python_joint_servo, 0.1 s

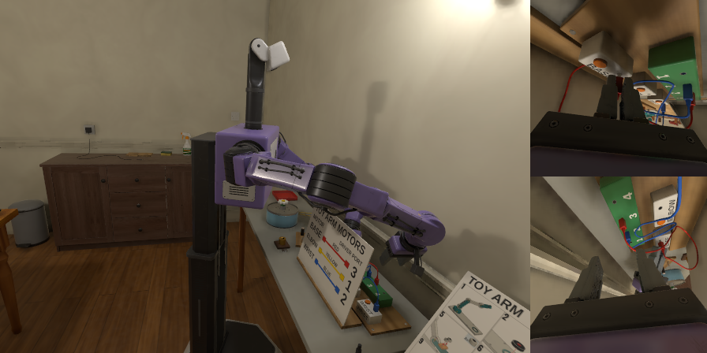R joints 97 39 59 77 121 69 73, 558 -154 947, -12 53 -84, -97 -23 0, 50. L joints 49 30 104 90 73 72 94, 420 -28 850, -24 -61 -75, 93 -37 0, 11. Torso joints 823. Base. Camera 248 -1018 1442, -13 95 -28, 99 16 6
right.servo_j([1.700, 0.683, 1.022, 1.337, 2.107, 1.207, 1.275])
right.gripper.move(0.050)
left.servo_j([0.854, 0.520, 1.818, 1.562, 1.272, 1.249, 1.636])
left.gripper.move(0.011)
torso.move(0.823)
base.move(0.000, 0.000, 0.000)

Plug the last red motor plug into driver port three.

right.servo_j([1.699, 0.681, 1.022, 1.332, 2.107, 1.210, 1.272])
left.servo_j([0.849, 0.512, 1.811, 1.546, 1.268, 1.242, 1.632])
left.gripper.move(0.000)
